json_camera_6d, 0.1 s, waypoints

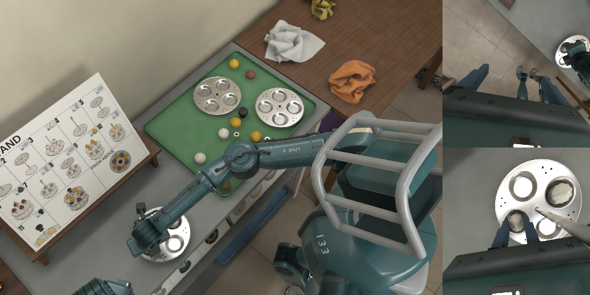R -210 283 1288, -13 33 94, 86 -43 27, 29. L -219 371 932, 1 52 86, 28 -82 49, 110. Base. Camera 1292, -1 -52 -86
{"right": {"position": [-0.210, 0.283, 1.288], "rotation": [-0.491, -0.841, 0.227, 0.862, -0.432, 0.266], "gripper": 0.029}, "left": {"position": [-0.219, 0.371, 0.932], "rotation": [-0.959, -0.240, 0.151, 0.284, -0.822, 0.493], "gripper": 0.110}, "base": [0.000, 0.000, 0.000]}

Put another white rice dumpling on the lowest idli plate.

{"right": {"position": [-0.210, 0.285, 1.291], "rotation": [-0.500, -0.837, 0.223, 0.857, -0.440, 0.269], "gripper": 0.028}, "left": {"position": [-0.219, 0.370, 0.933], "rotation": [-0.959, -0.241, 0.151, 0.284, -0.822, 0.493], "gripper": 0.110}, "base": [-0.001, 0.000, 0.000]}
